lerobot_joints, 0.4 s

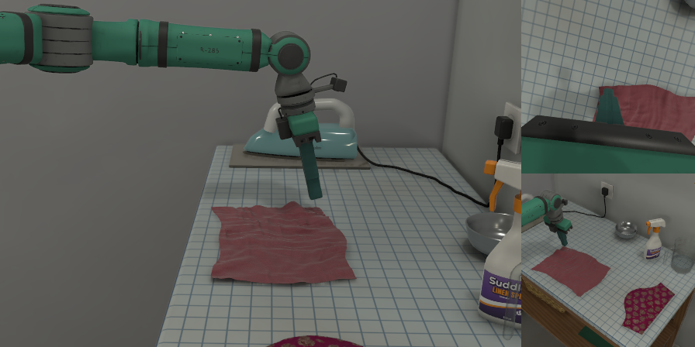R joints -62 84 92 54 -87 -73 2, 736 459 47, 22 3 -98, 10 -99 0, 0. Camera 645 -635 466, -1 94 -33, 100 2 1
{"j1.pos": -61.7, "j2.pos": 84.4, "j3.pos": 91.5, "j4.pos": 54.0, "j5.pos": -86.5, "j6.pos": -72.8, "j7.pos": 1.7, "grip.pos": 0}

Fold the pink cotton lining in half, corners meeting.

{"j1.pos": -60.6, "j2.pos": 82.8, "j3.pos": 91.4, "j4.pos": 51.4, "j5.pos": -85.7, "j6.pos": -71.7, "j7.pos": 3.1, "grip.pos": 0}
